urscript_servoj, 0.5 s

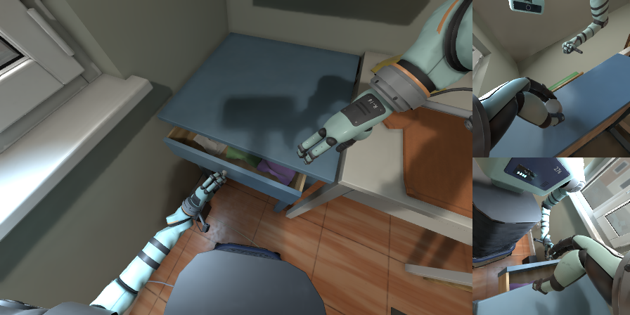R joints 111 79 -75 121 155 -76 -33, 424 -117 882, 0 0 -100, -42 91 0, 57, tips 13 5 104, 18 74 105, 3 74 105. L joints -1 20 -18 102 -26 56 9, 419 110 662, 76 -63 -13, -11 8 -99, 26, tips 13 -22 105, 19 -59 105, 3 -62 105. Torso joints 83. Base. Head 9 41. Camera 258 13 1150, 45 11 -89, 14 -99 -5
servoj([1.9365, 1.3744, -1.3036, 2.1172, 2.7078, -1.3268, -0.5764]) # right
rq_move(76) # right
set_thumb([0.013, 0.005, 0.104]) # right
set_index([0.018, 0.074, 0.105]) # right
set_middle([0.003, 0.074, 0.105]) # right
servoj([-0.0261, 0.3405, -0.3202, 1.7860, -0.4497, 0.9828, 0.1563]) # left
rq_move(173) # left
set_thumb([0.013, -0.022, 0.105]) # left
set_index([0.019, -0.059, 0.105]) # left
set_middle([0.003, -0.062, 0.105]) # left
set_torso([0.083])
set_base([0.000, 0.000, 0.0000])
set_head([0.1513, 0.7202])

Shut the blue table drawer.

set_thumb([0.013, 0.004, 0.104]) # right
servoj([0.1068, 0.2993, -0.3184, 1.7003, -0.4299, 0.9173, 0.1842]) # left
rq_move(220) # left
set_thumb([0.014, -0.043, 0.098]) # left
set_index([0.017, -0.045, 0.101]) # left
set_middle([0.004, -0.056, 0.103]) # left
set_base([0.000, 0.000, 0.0001])
